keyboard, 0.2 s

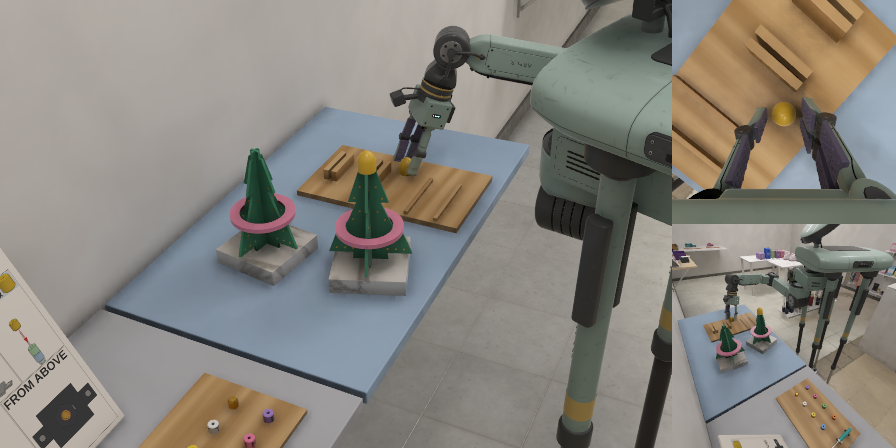R 100 871 1483, -34 94 -8, -22 0 98, 43. Base. Camera 911, -3 57 82, 100 6 0

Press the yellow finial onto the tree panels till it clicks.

> x40
